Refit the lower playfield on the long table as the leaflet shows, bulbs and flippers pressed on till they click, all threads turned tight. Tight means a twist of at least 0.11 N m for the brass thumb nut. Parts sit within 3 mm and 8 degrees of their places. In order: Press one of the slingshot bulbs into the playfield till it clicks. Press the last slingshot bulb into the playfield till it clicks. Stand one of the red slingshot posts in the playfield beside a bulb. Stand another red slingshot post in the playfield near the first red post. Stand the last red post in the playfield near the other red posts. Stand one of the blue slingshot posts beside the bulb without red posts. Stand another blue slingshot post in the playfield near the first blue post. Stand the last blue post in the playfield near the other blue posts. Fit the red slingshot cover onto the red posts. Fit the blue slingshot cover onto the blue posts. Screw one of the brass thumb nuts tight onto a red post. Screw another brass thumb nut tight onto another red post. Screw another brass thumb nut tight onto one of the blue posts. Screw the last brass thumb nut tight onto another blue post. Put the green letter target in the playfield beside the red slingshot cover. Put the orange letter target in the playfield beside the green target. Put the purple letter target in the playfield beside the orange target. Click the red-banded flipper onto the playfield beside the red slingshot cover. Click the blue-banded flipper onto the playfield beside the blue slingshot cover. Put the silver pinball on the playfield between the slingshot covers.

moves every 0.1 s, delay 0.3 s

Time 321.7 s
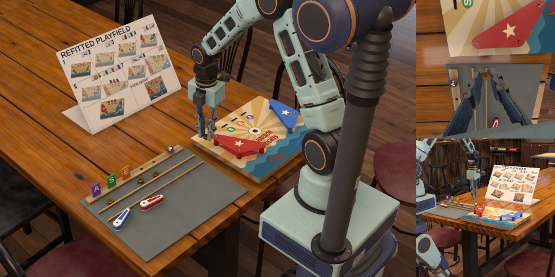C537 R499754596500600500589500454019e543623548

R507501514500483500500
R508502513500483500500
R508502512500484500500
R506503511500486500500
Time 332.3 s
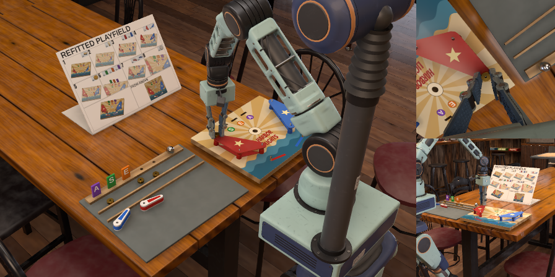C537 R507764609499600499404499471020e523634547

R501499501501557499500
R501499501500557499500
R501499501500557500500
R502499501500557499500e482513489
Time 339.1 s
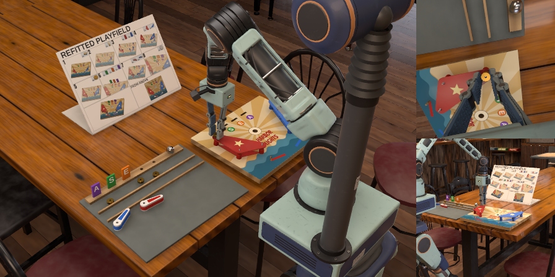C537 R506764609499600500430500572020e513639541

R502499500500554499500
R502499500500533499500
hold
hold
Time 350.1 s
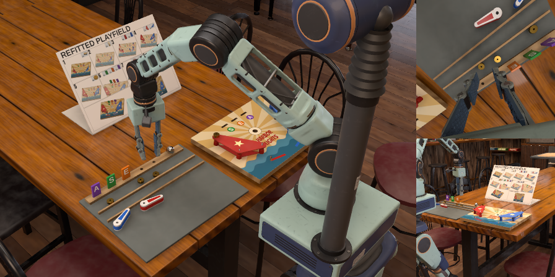C537 R456756573500600500410500457033e506636520

R492506495500487500500
R493508496500490500500
R495509496500493500500
R498509498500496500500
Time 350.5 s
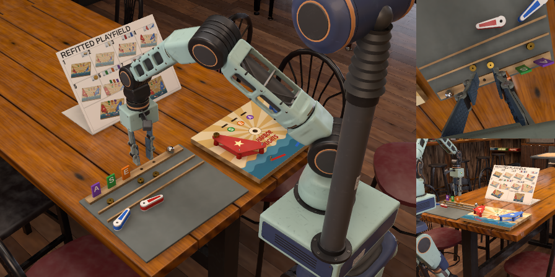C537 R451758569499600500423499436033e505638521

R499508499500498500500
R499505500
hold
hold
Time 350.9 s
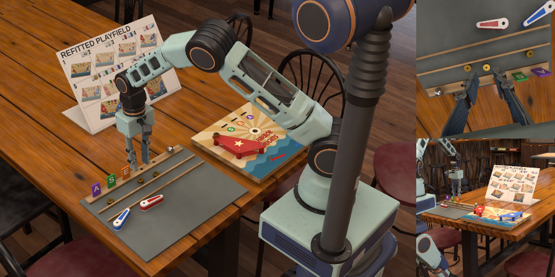C537 R449762568500600500431500427033e504640522

R500505499
R500512499
R500520499
R500524500
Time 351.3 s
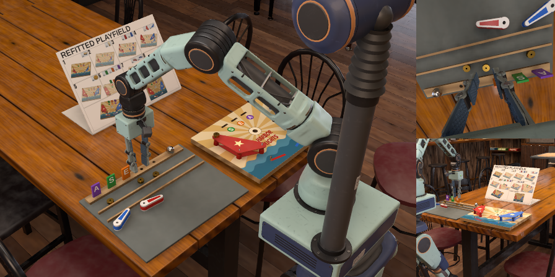C537 R449763568500600500432500427033e503641522

R500522500
R499518500
R500512500
R500507500
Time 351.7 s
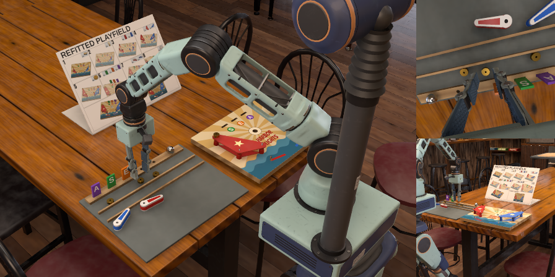C537 R449771567500600500432500427033e501645523

hold
R500501500
R500500500500500500482
hold
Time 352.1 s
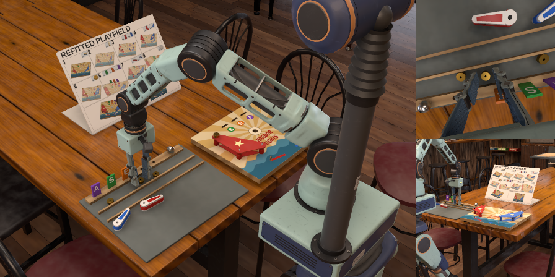C537 R449777567500600500432500427033e499648525

hold
hold
hold
hold
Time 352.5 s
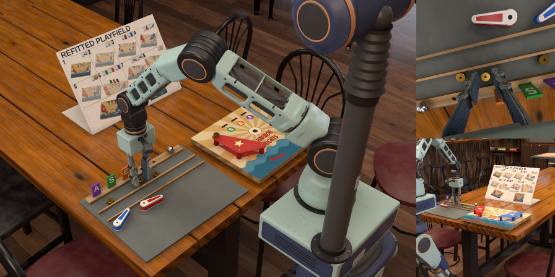C537 R449777567500600500432500427023e499648525

R500500500500500500493
R500500500500500500504
hold
hold
hold
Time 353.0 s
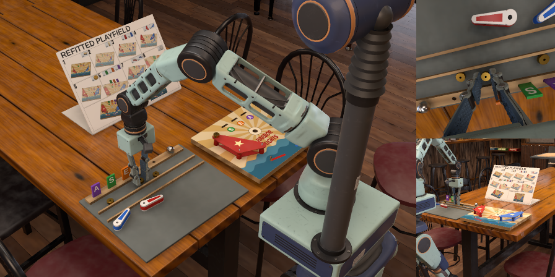C537 R449777567500600500432500427020e499648525

hold
R500493500
R500484500
R500471500e508484491
R502462501500499500500e511479490
R509462502500495500500
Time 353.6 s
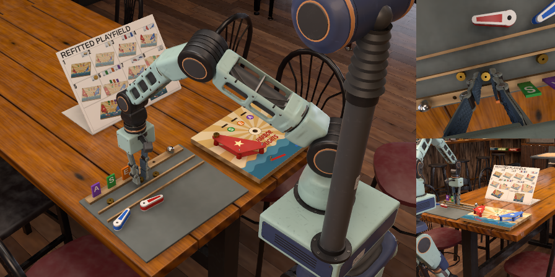C537 R449775567500600500432500427020e499648525

R519469505500488500500
R534478512500477499500
R549487516499467499500
R557494519499462499500
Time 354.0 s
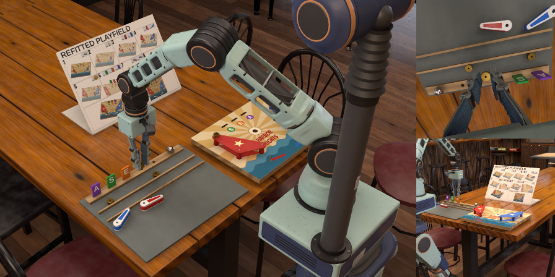C537 R451760568499600500436500423020e504639521

R558498519500461500500
R558500518500460500500
R559501518500460499500
R558500519500461499500
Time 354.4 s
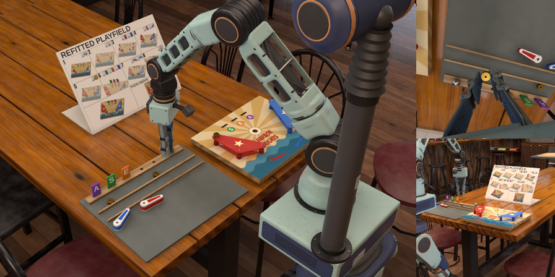C537 R473754576499600500481500402020e518627528

R556500519500461499500
R556500518500462499500
R552501516500465499500e529494511
R540500512500472500500e522497508
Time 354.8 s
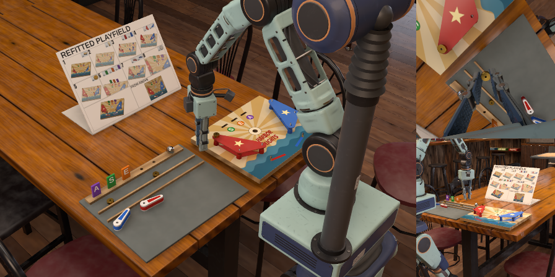C537 R499755584499600500540501408020e534620536

R529500509500479499500
R524500508500483499500
R522501507500485500500
R524501508500485500500
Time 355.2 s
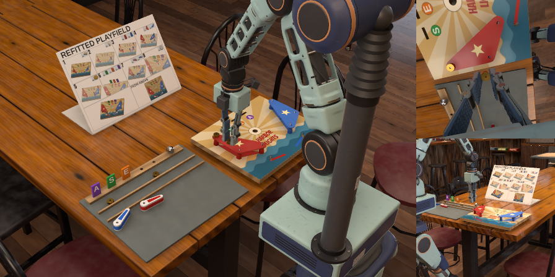C537 R519755591499600500578501437020e547617542

R525501508500483500500
R525501508500483500500
R523502508500484500500
R521503507500486499500
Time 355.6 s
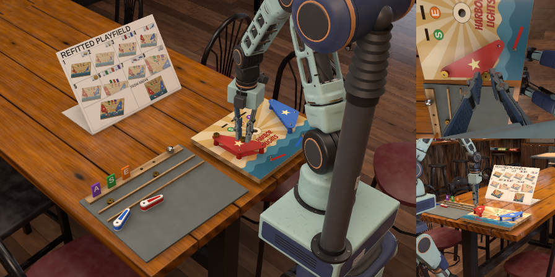C537 R529755594499600500591501458020e553617545

R518504506500488499500
R514504505500491500500
R511504503500493500500
R507505502500495500500
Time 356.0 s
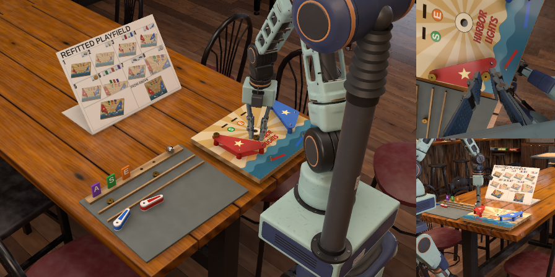C537 R539756598500600500598500480020e560617547

R503506501
hold
hold
hold
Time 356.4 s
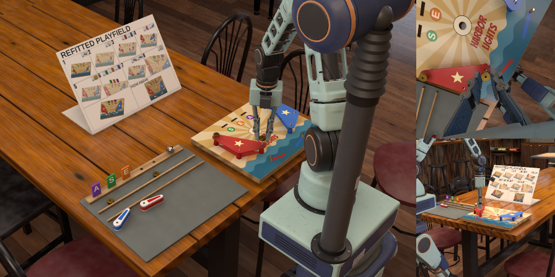C537 R543758599500600500599500490020e563618550

R500501501
R500502502500499500500
R500504501
R500505500
R500506500
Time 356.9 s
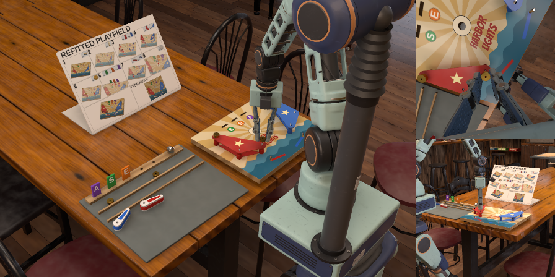C537 R543759599500600500599500489020e563619551

R500506500
R500505500
R500504500
R500503500
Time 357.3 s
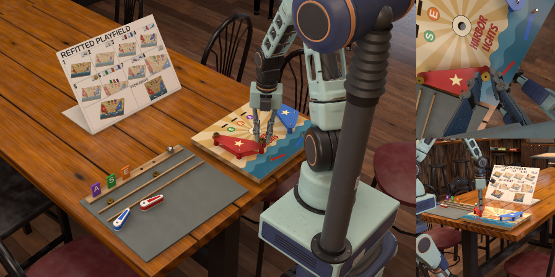C537 R543761600500600500600500490020e562620552

hold
hold
R500501500500525500500
R500501500500549500500
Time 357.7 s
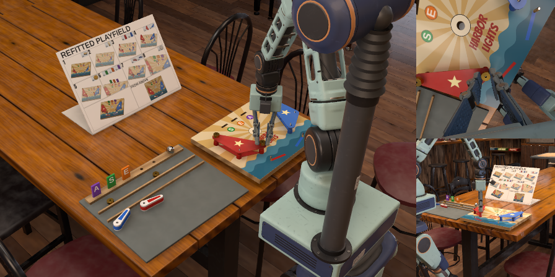C537 R543763600500600500600500490020e562621553

R500501500500557500500e479500494
R500501500500557500500
R499501500500558499500
R499501500500558499500
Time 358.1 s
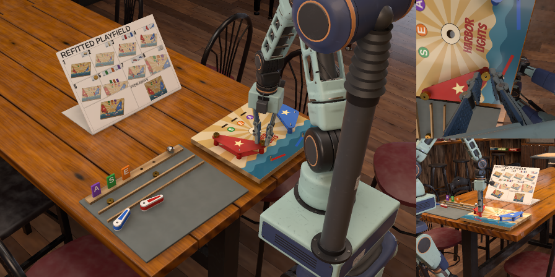C537 R544763600499600500590500456020e559621553

R499501500500558500500
R499501500500558500500
R499500500500558500500
R499500500500558500500
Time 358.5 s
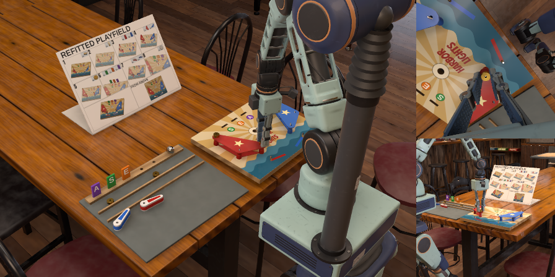C537 R544763600500600500524500403020e551621550

R499500500500558500500e477506494
R499500501500558500500
R499500501500557500500
R500500501500557500500
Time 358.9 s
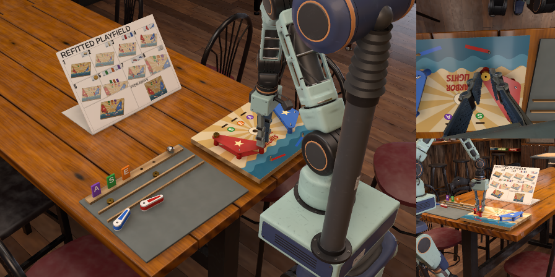C537 R544763599499600500441500419020e543622548

R500500501500556500500
R500500501500558499500e476511493
R500500501500557499500
R500500501500558499500
